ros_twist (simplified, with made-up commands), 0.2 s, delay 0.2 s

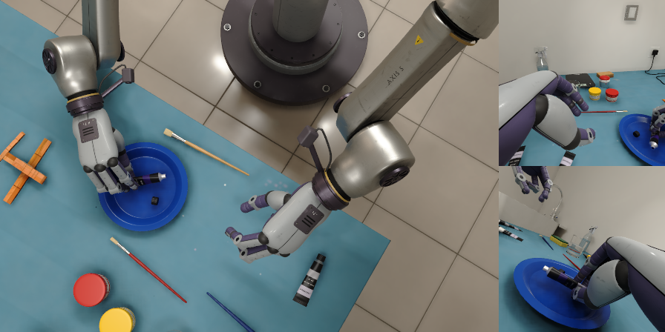R 759 88 777, 26 55 -79, 56 58 59, 3, tips 17 38 137, 23 59 138, 6 58 138, -12 55 133. L 690 310 899, 34 -55 -77, -94 -25 -23, 32, tips 16 -27 137, 25 -76 138, 6 -76 138, -11 -31 88. Camera 716 345 1683, -13 -10 -99, -61 79 0

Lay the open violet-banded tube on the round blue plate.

right_twist: {linear: {x: 0.000, y: 0.000, z: 0.000}, angular: {x: 0.00, y: 0.00, z: 0.00}}
right_gripper: {position: 0.000}
right_thumb: {thumb_x: 0.000, thumb_y: 0.000, thumb_z: 0.000}
right_index: {index_x: 0.000, index_y: 0.000, index_z: 0.000}
right_middle: {middle_x: 0.000, middle_y: 0.000, middle_z: 0.000}
right_ring: {ring_x: 0.000, ring_y: 0.000, ring_z: 0.000}
left_twist: {linear: {x: -0.047, y: 0.125, z: 0.055}, angular: {x: 0.00, y: 0.00, z: 0.00}}
left_gripper: {position: 0.032}
left_thumb: {thumb_x: 0.000, thumb_y: 0.000, thumb_z: 0.000}
left_index: {index_x: 0.000, index_y: 0.000, index_z: 0.000}
left_middle: {middle_x: 0.000, middle_y: 0.000, middle_z: 0.000}
left_ring: {ring_x: 0.000, ring_y: 0.000, ring_z: 0.000}
